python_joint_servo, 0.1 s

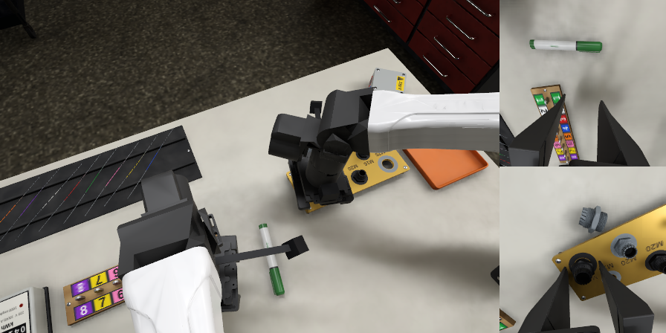R joints 42 40 70 70 90 -115, 430 -25 37, 0 0 -100, -39 -92 0, 47. L joints 10 3 106 70 90 72, 322 209 101, 1 -1 -100, -88 48 -1, 51. Camera 241 217 612, 42 -23 -88, -52 -85 -3
right.servo_j([0.728, 0.695, 1.223, 1.222, 1.576, -2.010])
right.gripper.move(0.047)
left.servo_j([0.178, 0.052, 1.852, 1.228, 1.564, 1.253])
left.gripper.move(0.051)

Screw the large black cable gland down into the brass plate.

right.servo_j([0.728, 0.695, 1.223, 1.225, 1.575, -2.010])
right.gripper.move(0.027)
